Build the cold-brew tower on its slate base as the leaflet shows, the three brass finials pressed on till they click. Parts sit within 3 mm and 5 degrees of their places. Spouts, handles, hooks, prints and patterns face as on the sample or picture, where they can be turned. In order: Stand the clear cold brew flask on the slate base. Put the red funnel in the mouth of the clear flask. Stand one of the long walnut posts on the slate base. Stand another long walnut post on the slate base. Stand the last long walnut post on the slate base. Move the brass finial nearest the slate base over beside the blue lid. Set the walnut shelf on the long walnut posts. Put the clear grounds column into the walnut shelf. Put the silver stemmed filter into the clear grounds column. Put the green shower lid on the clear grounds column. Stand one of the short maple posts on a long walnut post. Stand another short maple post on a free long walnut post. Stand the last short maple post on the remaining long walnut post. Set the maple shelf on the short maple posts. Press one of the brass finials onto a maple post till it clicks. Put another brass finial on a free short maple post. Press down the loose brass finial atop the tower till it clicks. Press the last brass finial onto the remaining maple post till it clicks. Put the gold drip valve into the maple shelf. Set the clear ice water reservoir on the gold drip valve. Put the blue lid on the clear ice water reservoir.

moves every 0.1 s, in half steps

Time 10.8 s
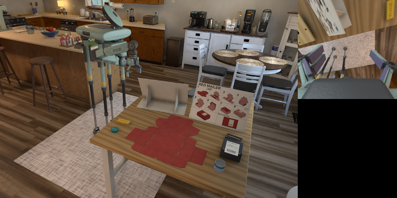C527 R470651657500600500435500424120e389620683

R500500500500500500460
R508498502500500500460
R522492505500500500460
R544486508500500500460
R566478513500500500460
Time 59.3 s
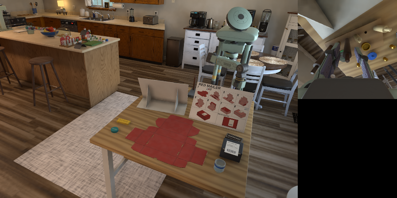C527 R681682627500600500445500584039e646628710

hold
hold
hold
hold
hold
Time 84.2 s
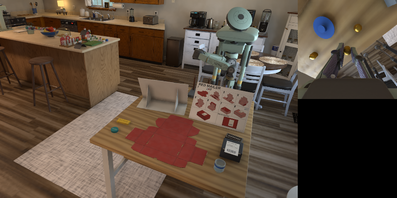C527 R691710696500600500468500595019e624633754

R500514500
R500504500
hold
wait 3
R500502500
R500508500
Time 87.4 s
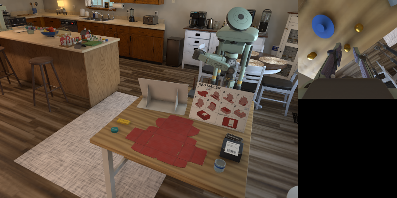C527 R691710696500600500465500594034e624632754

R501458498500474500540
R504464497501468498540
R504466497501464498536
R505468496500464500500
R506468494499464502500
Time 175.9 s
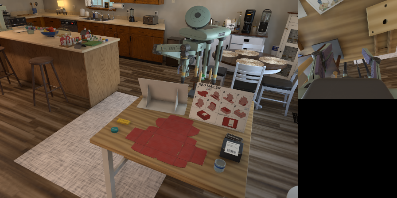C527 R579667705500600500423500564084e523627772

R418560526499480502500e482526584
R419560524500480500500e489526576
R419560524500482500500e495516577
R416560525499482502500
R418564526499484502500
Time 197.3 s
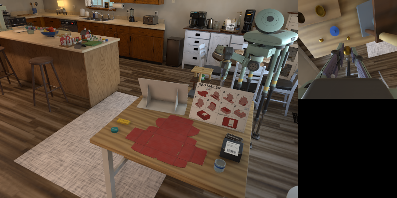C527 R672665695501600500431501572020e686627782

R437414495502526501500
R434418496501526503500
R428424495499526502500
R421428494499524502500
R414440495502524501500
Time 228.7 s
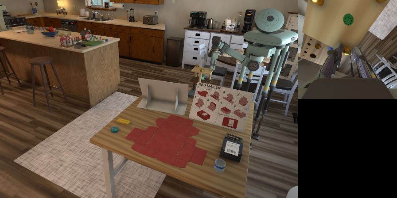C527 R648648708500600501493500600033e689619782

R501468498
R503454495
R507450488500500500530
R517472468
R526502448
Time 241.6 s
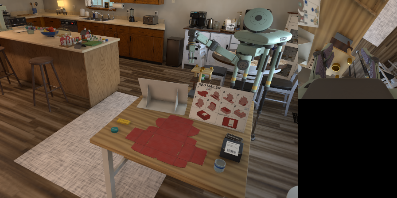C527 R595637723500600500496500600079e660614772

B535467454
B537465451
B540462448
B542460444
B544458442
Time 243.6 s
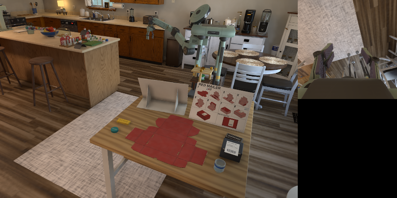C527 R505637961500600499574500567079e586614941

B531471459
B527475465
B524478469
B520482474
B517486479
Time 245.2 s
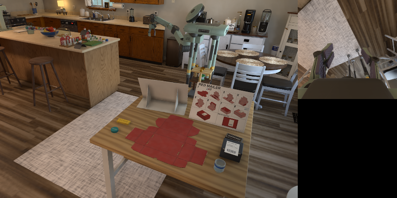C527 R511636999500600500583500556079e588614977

B514499510
B518499513
B522499517
B526500521
B530500523
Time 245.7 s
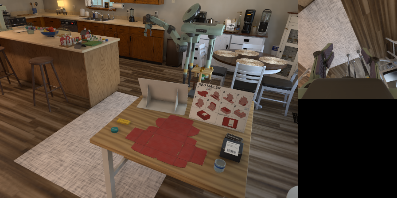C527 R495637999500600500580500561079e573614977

B534500526
B538499529
B542499533
B544500534
B549500537
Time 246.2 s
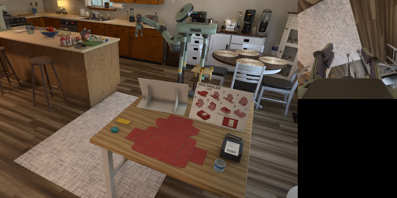C527 R462637988500600500572500569079e543614974

B553500540
B554500542
B557500544
B559500546
B562500548
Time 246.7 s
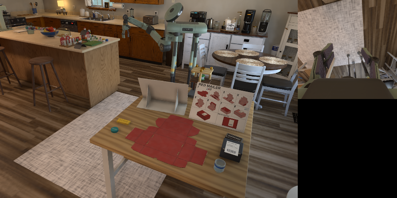C527 R418637965500600500560500580079e500614965

B566500551
B567501551
B568501553
B570501554
B571501555
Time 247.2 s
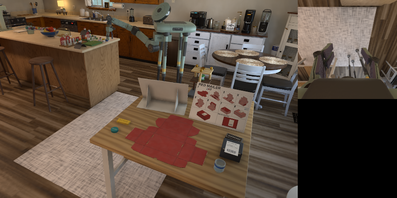C527 R371637927500600500543500590079e451614944

B574501557
B574501557
B575501557
B576501558
B574501558
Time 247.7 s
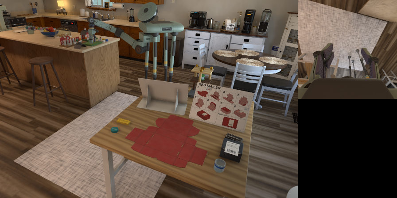C527 R328637877500600500522500598079e403614911

B576501559
B574501557
B573501556
B573500556
B573500557
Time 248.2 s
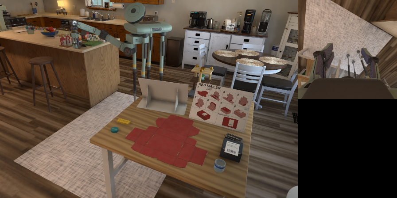C527 R298636818500600500500500600079e363614867

B570501554
B568501553
B567501551
B566500551
B563500548
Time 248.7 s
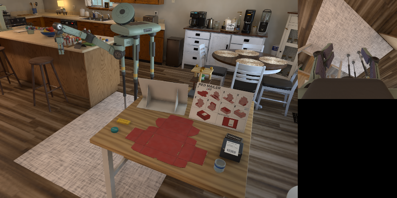C527 R282637759500600500480500598079e336614821

B560500547
B558500545
B556500543
B552500539
B549500538
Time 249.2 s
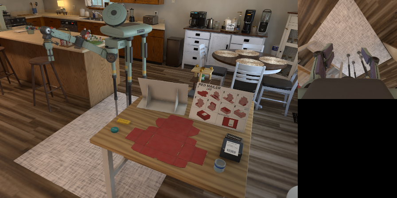C527 R278637709500600500464500593079e321614778

B544500535
B541499532
B537499528
B534499526
B530500523
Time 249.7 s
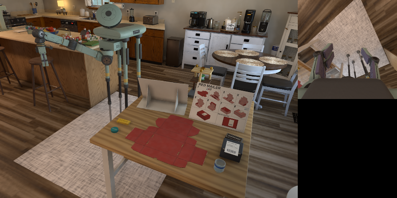C527 R280637673500600500453500588079e315614747

B526500520
B522499517
B517499514
B513500510
B509500507
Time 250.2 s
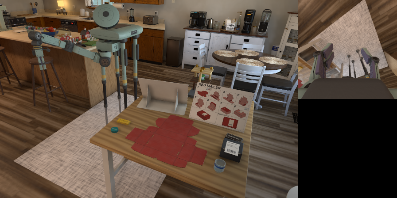C527 R283637655500600500448500585079e314614731

B505500504
B503500501
B506500500
B513500500
B521500500
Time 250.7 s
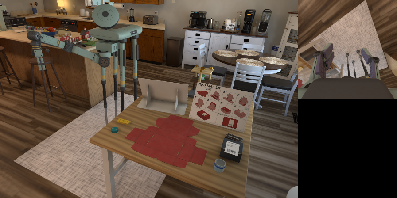C527 R283636651500600500447500585079e312614727

B527500500
B534500500
B540500499
B545500499
B550500500
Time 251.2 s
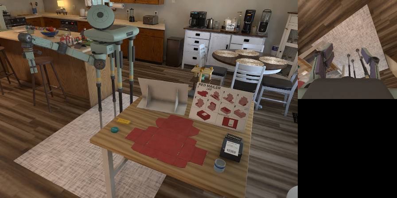C527 R274637634500600500448500585079e303614710

B556500500
B559500500
B562500500
B567500500
B569500499
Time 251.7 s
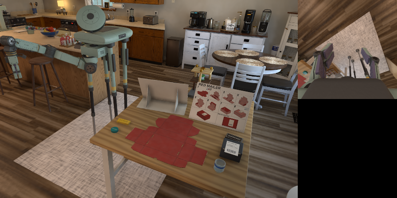C527 R258636605500600500448500585079e288614681

B569500499
B571500500
B572500500
B571500500
B572500500
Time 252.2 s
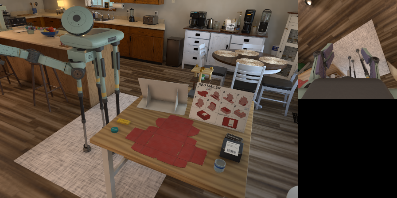C527 R240636570500600500448500585079e270614646

B570500500
B568500499
B565500499
B560500500
B558500500
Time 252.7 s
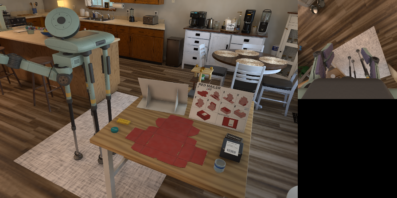C527 R223637538500600500448500585079e253614614

B553500500
B547500500
B542499500
B537499499
B530500500
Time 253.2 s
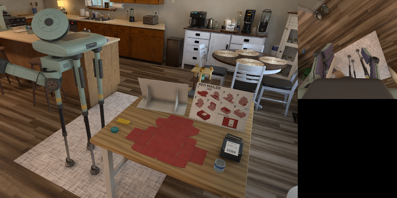C527 R211637516500600500448500585079e241614592

B524501500
B518500500
B510500500
hold
hold
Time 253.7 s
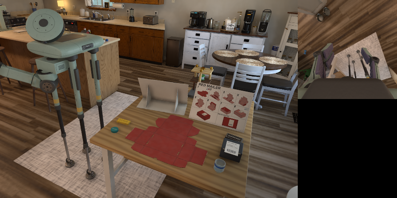C527 R207637508500600500448500585079e238614584

hold
hold
hold
hold
hold
B501499501
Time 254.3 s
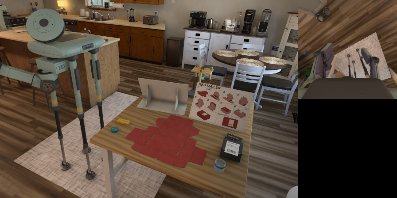C527 R208637508500600500448500585079e238614585

B503498504
B507497509
B510495514
B514492519
B517490523
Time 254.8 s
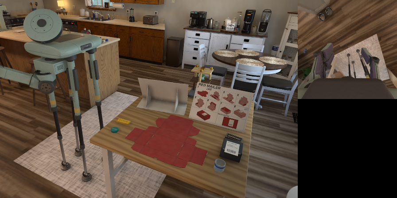C527 R210637499500600500444500583079e237614578

B520489527
B524488532
B528486537
B530485540
B532484543
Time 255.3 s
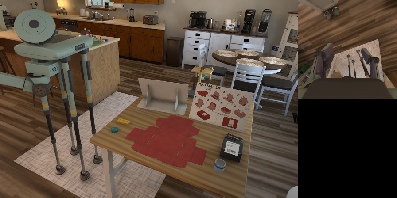C527 R219637473500600500433500574079e235614556

B536482549
B539481552
B542479555
B545478559
B546478561
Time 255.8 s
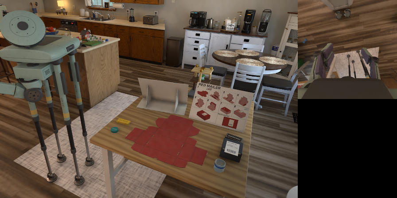C527 R241637435500600500419500559079e239614521

B549477565
B551476567
B554474571
B556473574
B557473575
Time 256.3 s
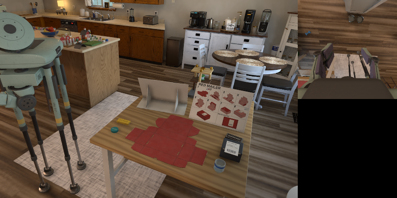C527 R279637395500600500406500535079e254614478

B559472578
B559473577
B560472579
B561472581
B562471582
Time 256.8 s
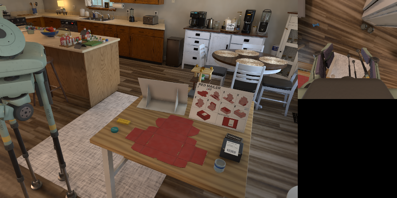C527 R334637363500600500400500505079e284614435

B563471582
B563471582
B564471584
B564470585
B563471582
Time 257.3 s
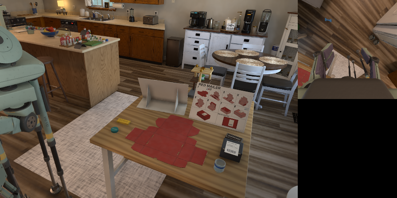C527 R399637349500600500404500473079e329614402

B562471581
B562472581
B563471583
B562471581
B559472577
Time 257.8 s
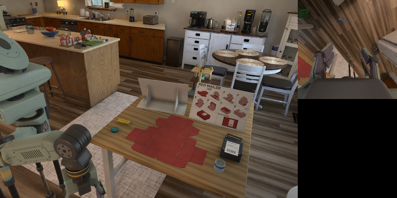C527 R461637356500600501416500446079e379614385

B558473578
B557474576
B555474572
B554474570
B550476566
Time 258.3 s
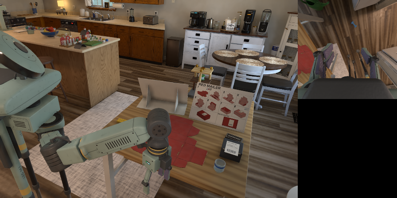C527 R514637378500600500434500425079e429614384

B548477564
B546478562
B543479557
B541479554
B538481551
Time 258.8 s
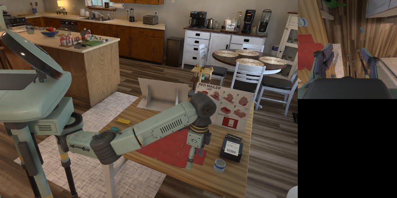C527 R551637406500600500453500412079e467614393

B535482547
B532484543
B529485539
B526487535
B522489529
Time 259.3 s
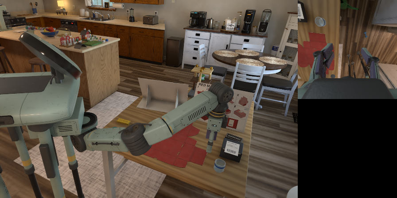C527 R572637430500600500467500406079e492614404

B519490525
B515491521
B513493518
B509495513
B506497508
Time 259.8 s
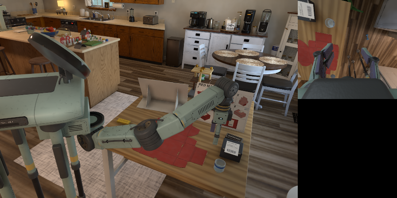C527 R580637441500600500473500404079e504614411

hold
hold
hold
hold
hold
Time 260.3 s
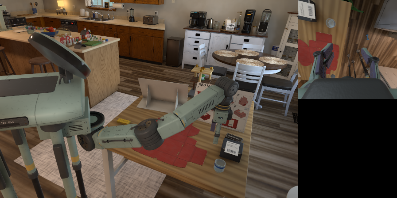C527 R580637442500600500473500404079e504614411

R506510506
R515524515500502500500
R525542525500504500500
R534556534500506500500
R542570541500508500500
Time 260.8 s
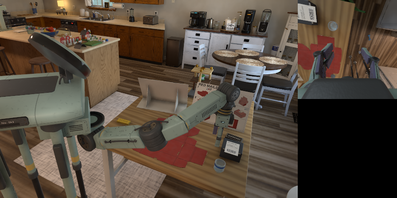C527 R587647448500600500470500405079e508618415

R545574543500510500500
R544578544500512500500
R544580544499512497500
R540582540499510497500
R537586536500512500500
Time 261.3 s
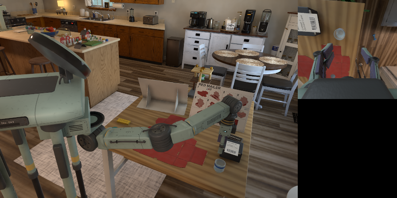C527 R598669459499600500460500408079e517628425

R533588531500512500500
R529590527501510498500
R521588520501508498500
R512580511
R506560506499502497500
